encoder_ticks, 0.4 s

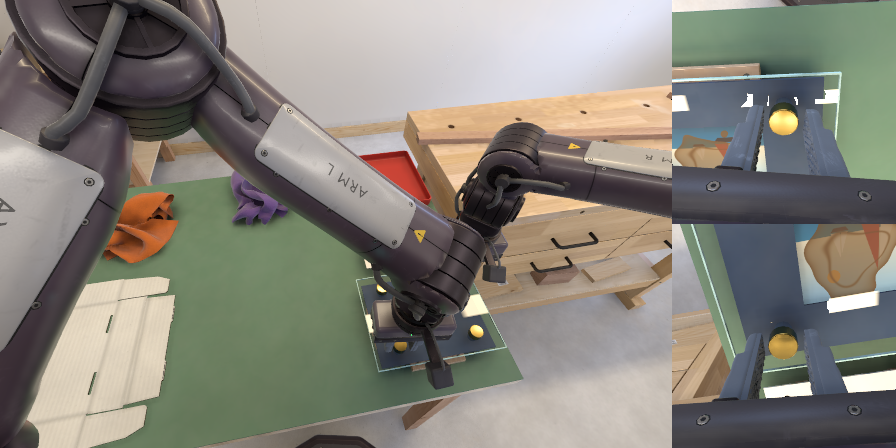R joints 99 47 -111 105 -74 2 140, 462 -214 62, 0 0 -100, -13 99 0, 31. L joints 119 -15 -121 104 -47 18 -147, 323 -100 62, 0 0 -100, -8 100 0, 31. Torso joints 714. Base. Head 2 50. Camera 133 1 600, 64 2 -77, 4 -100 0
3179,2578,781,3243,1202,2076,3643,31,3403,1876,671,3235,1519,2255,377,31,714,0,0,2048,2072,2617

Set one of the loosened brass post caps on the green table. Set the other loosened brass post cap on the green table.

3178,2579,783,3244,1201,2075,3774,0,3424,1866,658,3239,1547,2266,263,0,714,0,0,2048,2071,2617
